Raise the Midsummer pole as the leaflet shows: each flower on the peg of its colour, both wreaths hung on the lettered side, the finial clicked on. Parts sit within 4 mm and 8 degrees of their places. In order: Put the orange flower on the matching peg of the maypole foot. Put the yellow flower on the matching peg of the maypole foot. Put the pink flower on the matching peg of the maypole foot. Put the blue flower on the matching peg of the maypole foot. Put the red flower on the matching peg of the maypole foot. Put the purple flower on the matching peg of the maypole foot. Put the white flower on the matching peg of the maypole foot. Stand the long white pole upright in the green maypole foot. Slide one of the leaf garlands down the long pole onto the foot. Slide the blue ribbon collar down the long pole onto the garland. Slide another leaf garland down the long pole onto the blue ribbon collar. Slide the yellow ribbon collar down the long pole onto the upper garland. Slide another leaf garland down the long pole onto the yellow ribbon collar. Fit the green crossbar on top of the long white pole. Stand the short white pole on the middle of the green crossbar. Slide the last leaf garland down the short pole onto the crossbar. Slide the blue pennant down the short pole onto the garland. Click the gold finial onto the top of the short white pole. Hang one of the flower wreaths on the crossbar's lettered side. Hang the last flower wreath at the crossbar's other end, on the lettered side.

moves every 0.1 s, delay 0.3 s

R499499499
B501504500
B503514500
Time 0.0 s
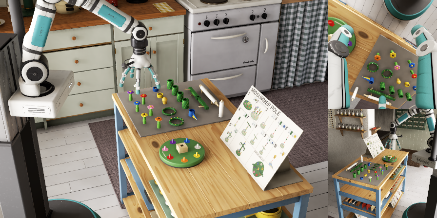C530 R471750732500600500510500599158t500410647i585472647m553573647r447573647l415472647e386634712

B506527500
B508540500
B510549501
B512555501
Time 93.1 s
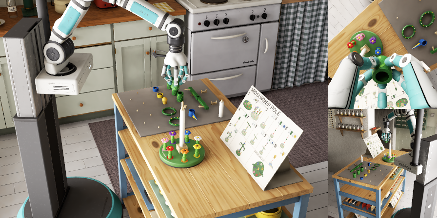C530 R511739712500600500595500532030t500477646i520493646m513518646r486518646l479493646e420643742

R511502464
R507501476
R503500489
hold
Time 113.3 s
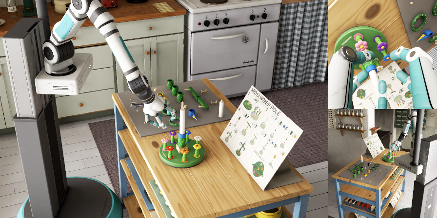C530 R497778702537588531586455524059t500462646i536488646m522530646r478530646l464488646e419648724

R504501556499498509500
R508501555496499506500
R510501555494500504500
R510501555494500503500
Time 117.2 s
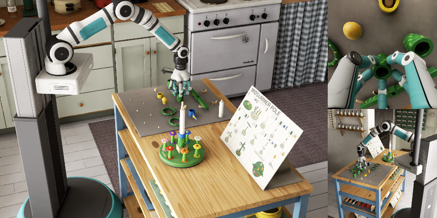C530 R521810814499600500595501531036t500474646i525492646m515521646r484521646l475492646e450679786

Rt500502498i496501498m498497498r502497498l504501498
Rt500507496i491503495m494491494r506492495l510503494
Rt500512494i486505491m490486491r510487491l516505491
Rt500511495m491487492
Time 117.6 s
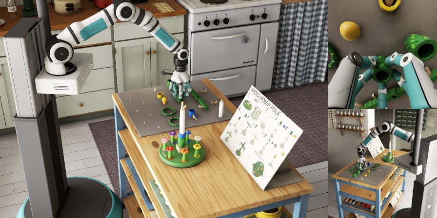C530 R521810814500600500595500531033t500476646i522492646m514520646r485520646l477492646e450680786

R498497499i487505493r508488493l514505493
R498488499
R499475499
R499461496i488505494
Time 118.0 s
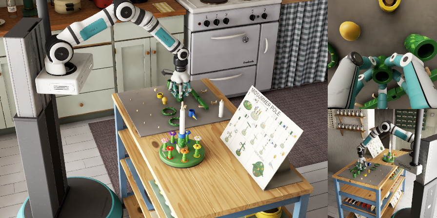C530 R521810814500600500595500531030t500477645i521493644m513518645r487519645l479493645e450679786

R499453490
R497454477
R496459465
R496466456500500500500
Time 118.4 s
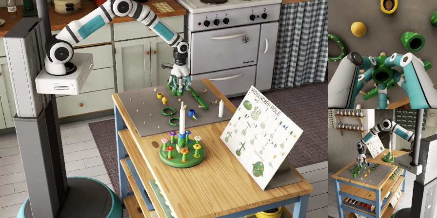C530 R521795812500600500595500531030t500477645i521493645m513518645r487519645l479493645e445669783

R495471452
R494474451
R495474451
R495473451
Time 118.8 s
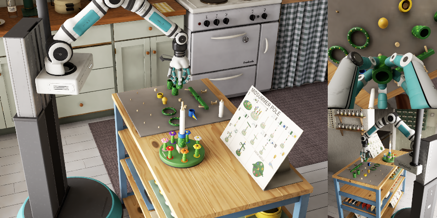C530 R518780794500600501595499531030t500477645i521493645m513518645r487519645l479493645e438657773

R495473450
R495474450
R494474451
R495473451r507487493
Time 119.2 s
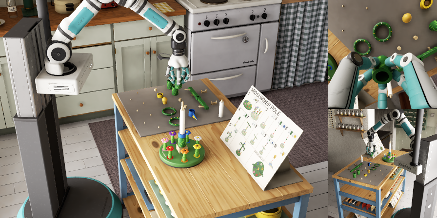C530 R516768773500600501595499531030t500477645i521493645m513518645r487519645l479493645e431649763

R494473451
R494474451
R495474451
R495473451
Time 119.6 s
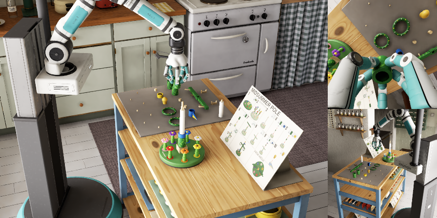C530 R513757751500600501595500531030t500477645i521493645m513518645r487519645l479493645e424644755

R495474451
R497476450
R500480449
R505485447
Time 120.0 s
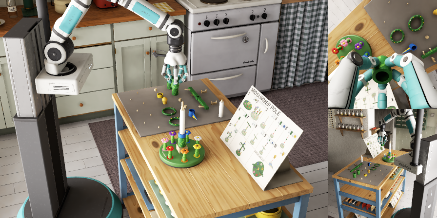C530 R510745729500600500595500531030t500477645i521493645m513518645r486519645l479493645e419641748

R509491447
R513497449
R515501452
R512502463
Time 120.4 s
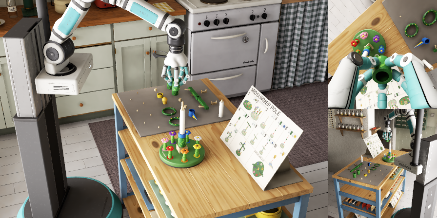C530 R512739706500600500595500531030t500477645i521493645m513518645r486519645l479493645e421644740

R507501476
R503500489
R500499497
hold
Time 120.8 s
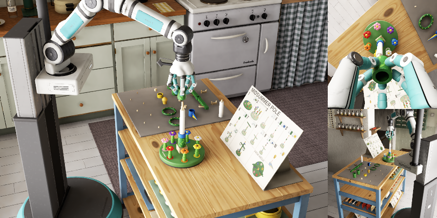C530 R517740689500600501595500531030t500477645i521493645m513518645r486519645l479493645e428651732

hold
hold
hold
R499499501
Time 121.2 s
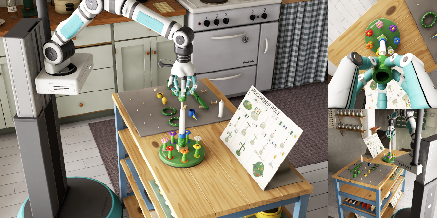C530 R517740689500600500595500531030t500477645i521493645m513518645r486519645l479493645e428651731

hold
R499500501
hold
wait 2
R499509500t500509496i491503496m494489494r505489495l511504495
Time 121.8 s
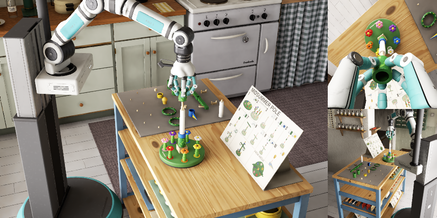C530 R517740689500600500595500531030t500477645i521493645m513518645r486519645l479493645e428651732

R499520500500500501500t500507497i493503497m495490495r504490496l509503496
R499526500i494502497m496491496r503491496l508503496
R499525500t500506497i495502497m497492496r503492496l507503496
R499521500i495502498m497493497r502493497l507503497
R499518500t500506497i496502498l506503497
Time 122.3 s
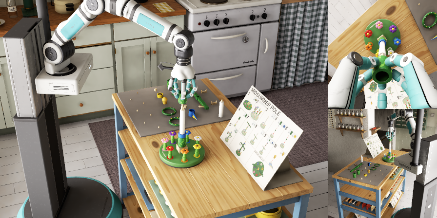C530 R517746689499600500595501531030t500476646i521493645m513518645r486518645l479493645e430654731

R499521500m497494497r502494497
R498524500l506502497
R498520500502500495500
R497515499504500490500
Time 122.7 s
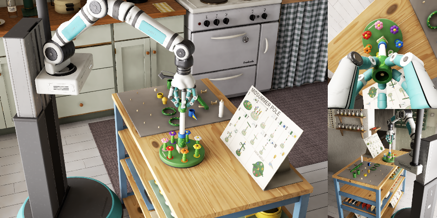C530 R518756689499600500595501531030t500476646i521492645m514518645r486518645l478493645e433656730

R496509499505500486500t500505498l505502498
R497508499506500483500
R497508499507499482500i496501499
R497508499507500482500
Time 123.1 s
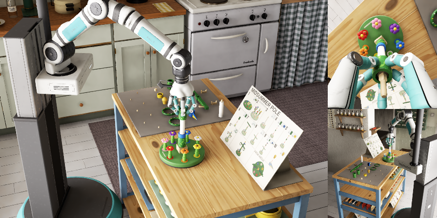C530 R517765689509600504595491531031t500477645i521493645m514519645r486519645l479493645e430655728

R497508499507500482500
R497508500506500483500
R497509500506500483500
R498511500506500484500m497490496r503494498l503502499
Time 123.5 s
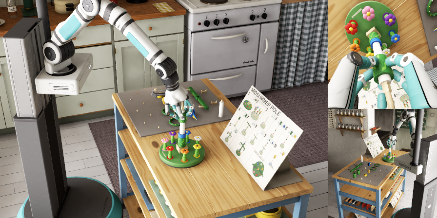C530 R517768689535593513588463529033t500476646i522493646m514520646r485519645l479492645e424651725

R499519500504500489500
R499527500502500494500i493500497m497487494r504494497l502502499
R500527501
R500522502i494500497m493488493r506493495
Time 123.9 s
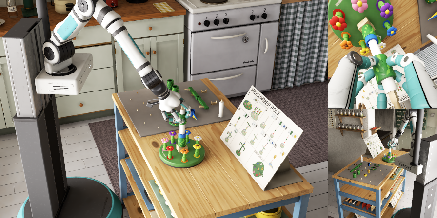C530 R517772688555582519577442526035t500476645i524493646m515524648r485520646l480493645e423653721

R500511502i495500498m491492495r507492495
R500503501
Rm491493495r507493495l502502499
hold
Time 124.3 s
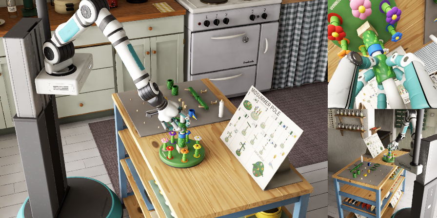C530 R516783688557580519576440525035t500476645i523493646m518519647r484521647l479493645e427657718

Rt500503499i496500498m492495496r506495496l502501499
R501501502t500501500i499500500m497498499r502498499l501500500
Rt500499500i501500500m501500500r500499500l500499500
Rr499500500l499500500
R500500501t500499500i501499500m500500499l499500500
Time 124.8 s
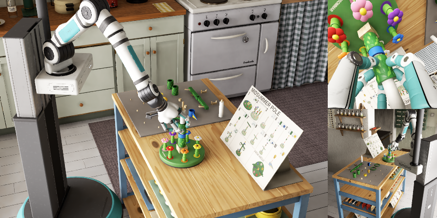C530 R516783688557580519576440525036t500477645i523494646m518520647r483521646l479493645e427657718

Rt500499500i501499500m500500499r500501499l498500500
R499498500t500496500i503499500m501502499r499502499l496499500
R499492500t500491500i507497500m503506499r497506499l491497500
R498486500t500486501i511496501m504510500r495508500l488496501
